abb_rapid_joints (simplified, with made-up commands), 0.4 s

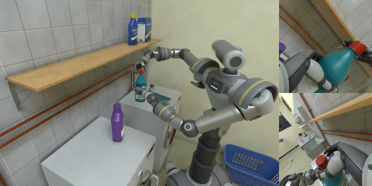R joints 72 110 -72 104 153 -51 12, 394 -428 503, 11 89 -44, 97 -19 -14, 54, tips 12 6 105, 20 72 106, 5 72 105, -8 34 56, -18 33 50. L joints 49 -17 -72 71 -128 9 -99, 400 -421 402, -42 -91 3, -91 42 1, 77, tips 11 10 103, 17 -82 106, 3 -79 106, -11 -79 103, -24 -78 91. Torso joints 420. Camera 788 597 910, -31 -83 -47, -94 34 3
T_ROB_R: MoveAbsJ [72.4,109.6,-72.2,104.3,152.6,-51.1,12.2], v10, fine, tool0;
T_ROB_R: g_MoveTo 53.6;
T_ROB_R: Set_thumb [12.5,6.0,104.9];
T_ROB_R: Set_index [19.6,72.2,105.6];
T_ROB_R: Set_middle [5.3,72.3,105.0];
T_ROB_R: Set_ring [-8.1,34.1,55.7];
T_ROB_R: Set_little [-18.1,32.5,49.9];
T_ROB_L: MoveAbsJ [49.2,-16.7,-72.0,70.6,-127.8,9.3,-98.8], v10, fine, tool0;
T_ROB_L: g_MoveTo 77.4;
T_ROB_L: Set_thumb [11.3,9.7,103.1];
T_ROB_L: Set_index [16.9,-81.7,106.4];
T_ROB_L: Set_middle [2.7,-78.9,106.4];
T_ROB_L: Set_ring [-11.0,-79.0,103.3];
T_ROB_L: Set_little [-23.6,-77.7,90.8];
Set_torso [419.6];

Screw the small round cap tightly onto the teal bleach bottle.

T_ROB_R: MoveAbsJ [93.4,106.9,-94.8,99.1,165.3,-56.6,4.6], v300, fine, tool0;
T_ROB_R: g_MoveTo 53.7;
T_ROB_R: Set_thumb [12.5,6.1,104.9];
T_ROB_R: Set_index [19.6,72.4,105.6];
T_ROB_R: Set_middle [5.3,72.4,105.1];
T_ROB_R: Set_ring [-8.1,34.1,55.2];
T_ROB_R: Set_little [-17.9,32.5,49.9];
T_ROB_L: MoveAbsJ [49.1,-16.7,-71.7,70.9,-128.2,9.6,-98.6], v10, fine, tool0;
T_ROB_L: g_MoveTo 62.5;
T_ROB_L: Set_thumb [14.0,-36.2,103.2];
T_ROB_L: Set_index [17.4,-63.6,107.4];
T_ROB_L: Set_middle [3.4,-68.6,105.4];
T_ROB_L: Set_ring [-11.2,-73.1,104.2];
T_ROB_L: Set_little [-23.8,-75.3,91.6];
